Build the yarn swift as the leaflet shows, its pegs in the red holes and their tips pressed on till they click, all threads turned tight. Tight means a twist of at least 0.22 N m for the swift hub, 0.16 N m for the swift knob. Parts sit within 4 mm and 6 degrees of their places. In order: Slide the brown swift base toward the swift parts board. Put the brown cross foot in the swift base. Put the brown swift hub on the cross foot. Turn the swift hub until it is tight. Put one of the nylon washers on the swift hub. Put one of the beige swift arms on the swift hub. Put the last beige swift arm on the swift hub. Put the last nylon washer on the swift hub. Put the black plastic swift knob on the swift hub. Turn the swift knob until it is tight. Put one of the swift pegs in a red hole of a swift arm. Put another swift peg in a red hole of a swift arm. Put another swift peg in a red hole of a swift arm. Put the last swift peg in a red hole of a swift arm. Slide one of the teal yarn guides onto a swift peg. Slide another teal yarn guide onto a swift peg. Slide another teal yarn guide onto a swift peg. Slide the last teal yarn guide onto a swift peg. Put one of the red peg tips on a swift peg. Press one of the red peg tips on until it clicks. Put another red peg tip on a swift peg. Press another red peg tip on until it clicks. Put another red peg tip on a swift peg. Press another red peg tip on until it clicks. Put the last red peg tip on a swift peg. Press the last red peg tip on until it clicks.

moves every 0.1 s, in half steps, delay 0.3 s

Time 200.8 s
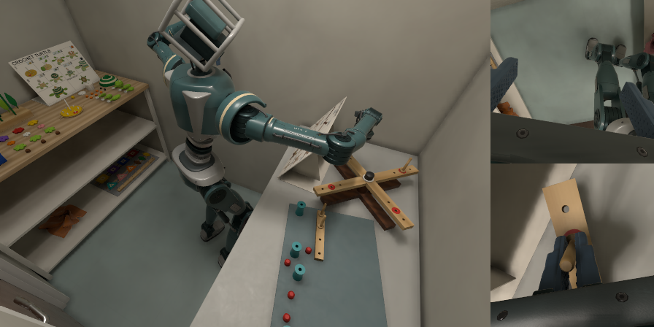C546 R618689457495596526598500519009e571624387 L455632570500600500561500421110e388610573

R498518500
R498526500
R498526500
R498524500
hold
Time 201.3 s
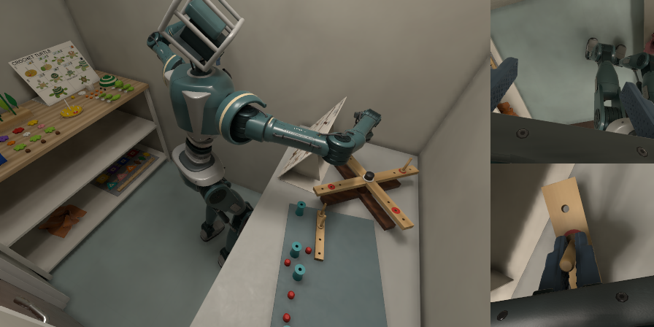C546 R618691457496596526598499519009e571625388 L455632570500600500561500421110e388610573

R498516500
R498506500
R498496500503500504500
R500490500507500503500
R500486500509500503514
hold
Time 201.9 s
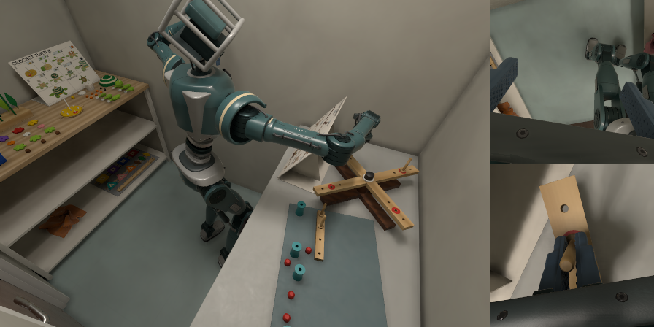C546 R618691457496596526598499519009e571625388 L455632570500600500561500421110e388610573

R500496500502500502500
hold
hold
hold
R500472500
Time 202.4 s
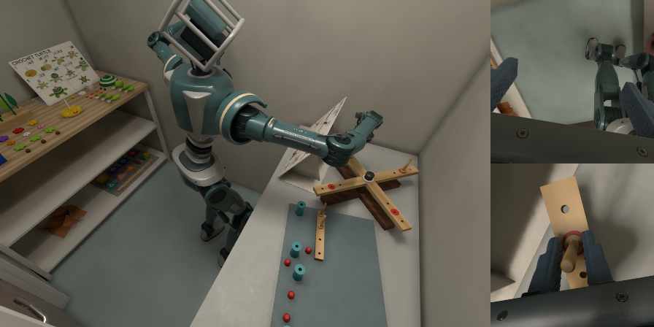C546 R618689457494595531598500519023e570625386 L455632570500600500561500421110e388610573

R500440500
R500414498
R497408496
R494424491
R488450478498502500500
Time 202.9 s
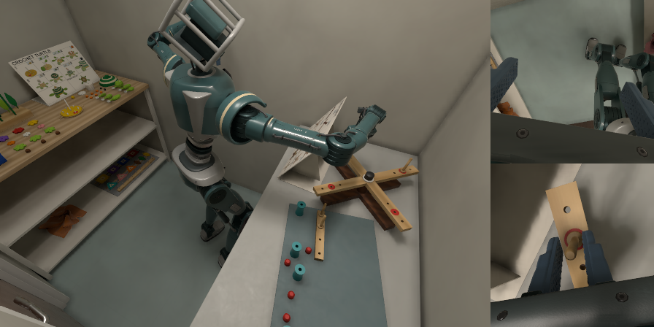C546 R618681457494595531598500519023e570623385 L455632570500600500561500421110e388610573

R474472448494506499500
R461484418491510497500
R448498396490512500500
R443506386488514500500
R441514387488514500500
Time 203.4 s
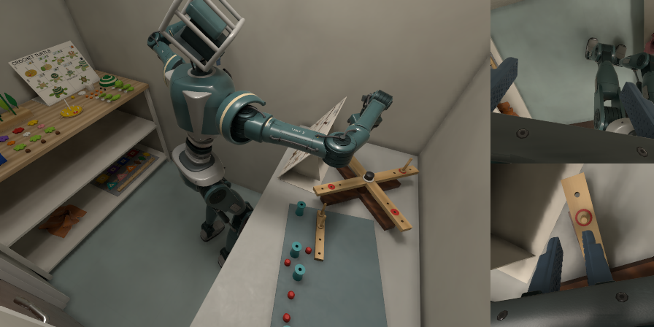C546 R614665449496596528599500515023e567619380 L455632570500600500561500421110e388610573

R441518387488514500500
R442522384488514500500e412504429
R442522384488514500500e407510438 Le498502500
R441526387488514502500e405510446
R441528389488514502500e402504455
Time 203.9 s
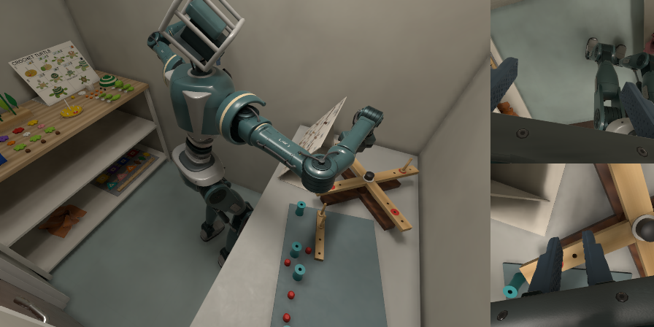C546 R598667418500598518600500502023e548619357 L455632570500600500561500421110e388610573

R443534386488514502500e402500463
R443536390488514502500e403496471
R445542396488514502500e411494478
R452546403490512502500e420494486
R465546429492508503500e446498494 Le500498500
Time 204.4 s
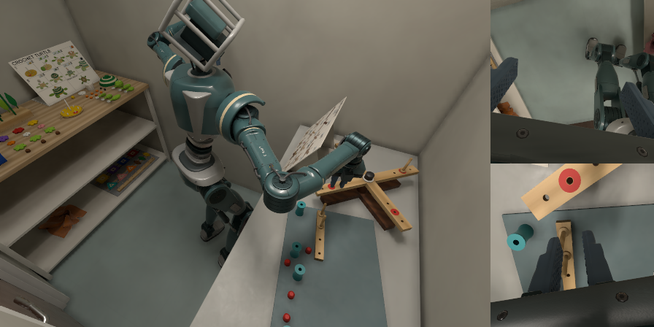C546 R581676384501600506599500488023e516620341 L455632570500600500561500421110e388610573

R478540459496506501500e473500497
R491524481e490498500
R497508494498500500500e496502501
hold
hold
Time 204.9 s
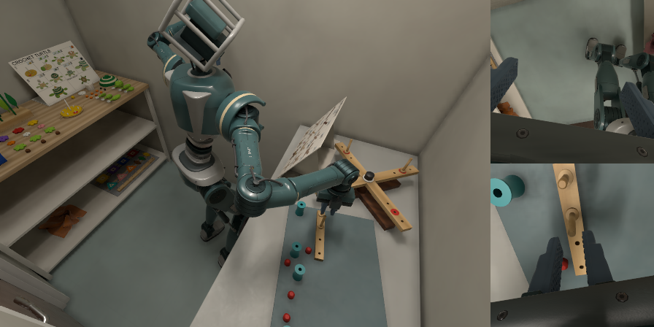C546 R572686368500600501598500480023e504620339 L455632570500600500561500421110e388610573

hold
hold
R500516502
R503534504
R503550504
R500558502
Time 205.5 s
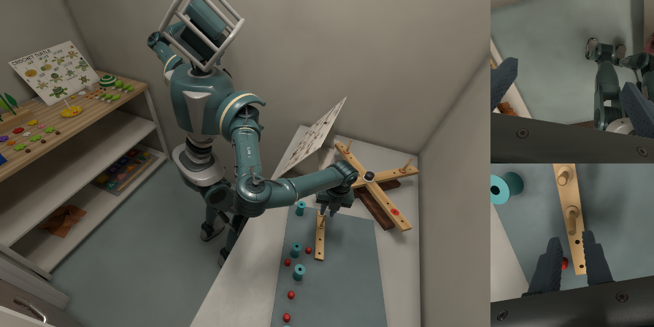C546 R572686368500600500598500481023e503620339 L455632570500600500561500421110e388610573

R498558500e514510501 Le500500500
R500552500e513512502
R502542500500502500500
R500530500
R500516500
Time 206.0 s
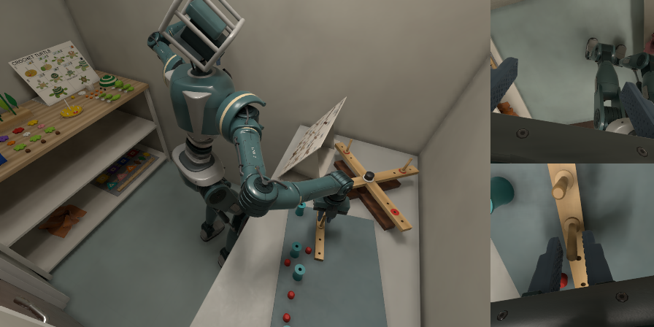C546 R572699368500600500598500481023e507621340 L455632570500600500561500421110e388610573

hold
hold
R500498500500500500477
hold
hold
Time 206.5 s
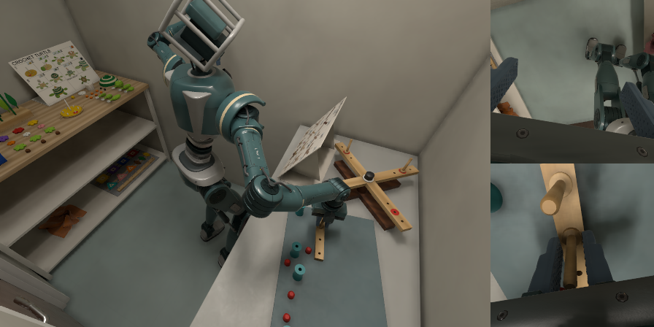C546 R572706368500600500598500480023e510622340 L455632570500600500561500421110e388610573

hold
R500500500
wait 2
R500486500
R500470500
R506458501
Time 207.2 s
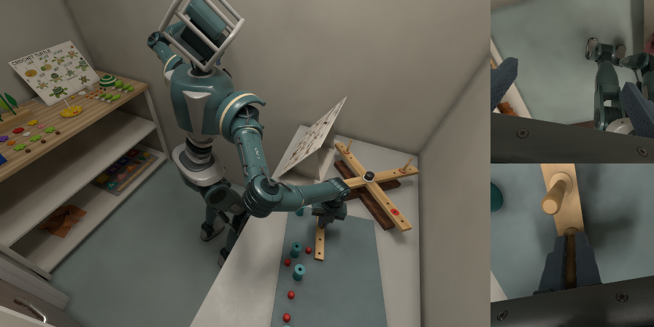C546 R572706368500600500598500480009e509622340 L455632570500600500561500421110e388610573

R517454503500498500500e500502500
R542452509500496500500e527504503
R570454516500494500500e554504508
R582458528500492500500e574502515
R580462540500492500500e581500522
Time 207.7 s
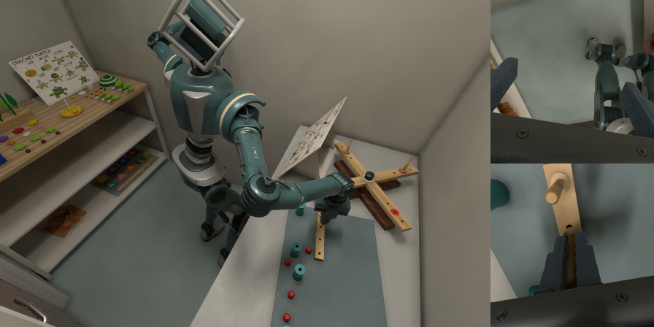C546 R574698368500600500598500480009e508621340 L455632570500600500561500421110e388610573

R553468555500492500500e565500521
R521474569498492498500
R490478581500492498500
R470482583500492500500
R467488567
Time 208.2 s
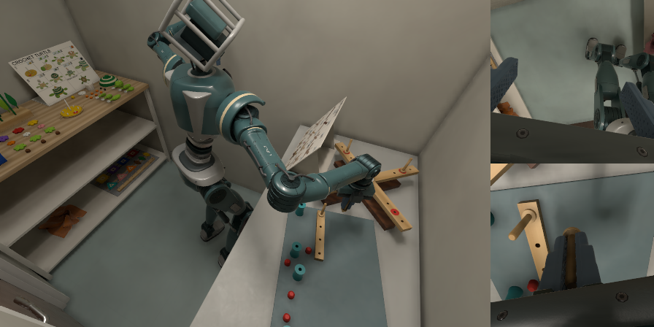C546 R592687378499600500599501487009e526622344 L455632570500600500561500421110e388610573

R474494547500496500500
R486498523
R495498507
hold
hold
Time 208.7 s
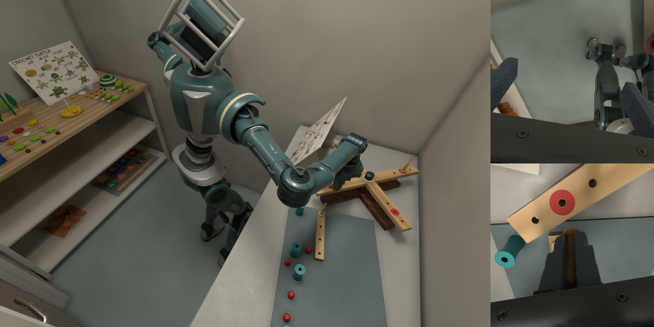C546 R587683397500600499600500493009e532620346 L455632570500600500561500421110e388610573

R503502514
R505502528
R503506530
R502510524
R501508514
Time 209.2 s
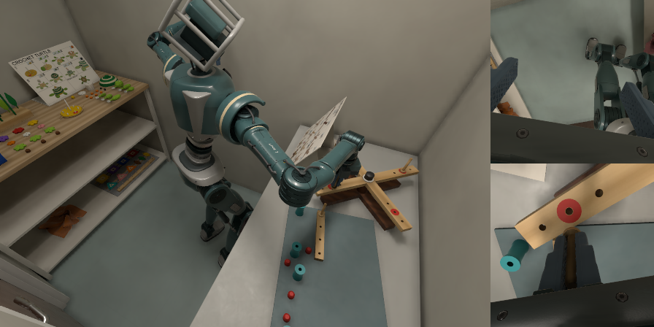C546 R587683400500600500600500493009e533620347 L455632570500600500561500421110e388610573

hold
hold
hold
R500504500
R500508500
R500512500500500498500
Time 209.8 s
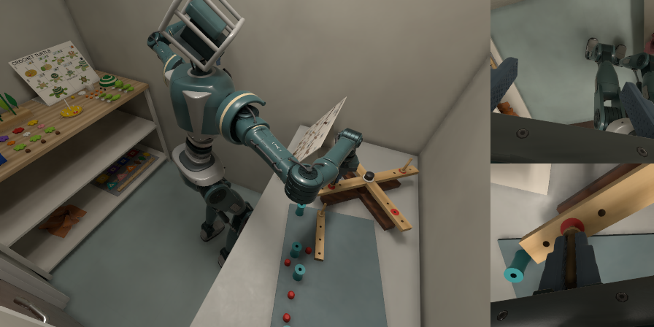C546 R587684404500600500600500493009e537620349 L455632570500600500561500421110e388610573

R500514498501500496500
R500516498503500493500e487508496
R498518500503500491500
R498520500
R500520500502500498500
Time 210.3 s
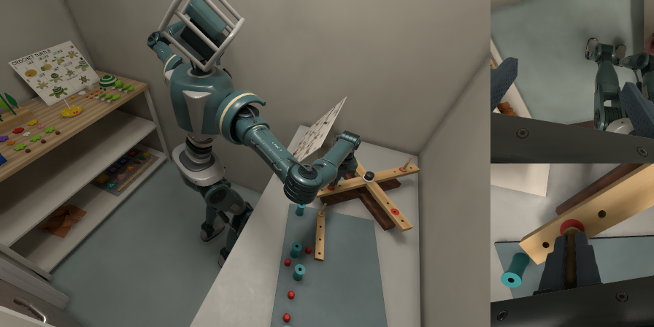C546 R587687404502600500600498493009e536620349 L455632570500600500561500421110e388610573

R502518500
R502514500500500500500
hold
hold
R502516500
